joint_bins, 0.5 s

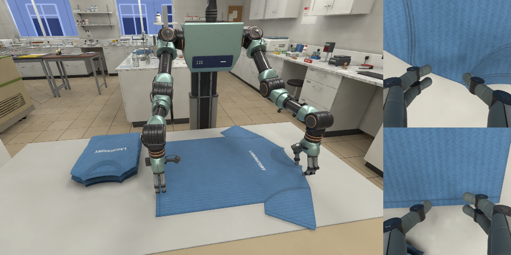R joints 42 8 45 6 -88 -6, 621 -318 850, 0 1 -100, 100 0 0, 50, tips 0 -34 145, 12 33 147, -12 33 147. L joints 41 7 47 5 -89 -5, 620 302 850, 0 0 -100, -100 0 0, 50, tips 0 34 146, 12 -33 147, -12 -33 147. Torso joints 792. Base. Camera 1187 -268 1412, -87 12 -48, 14 99 -1

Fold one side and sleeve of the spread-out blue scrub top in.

138 127 94 126 152 126 102 128 128 128 128 128 128 128 128 128 135 126 100 126 149 127 102 128 128 128 128 128 128 128 128 128 128 128 128 128
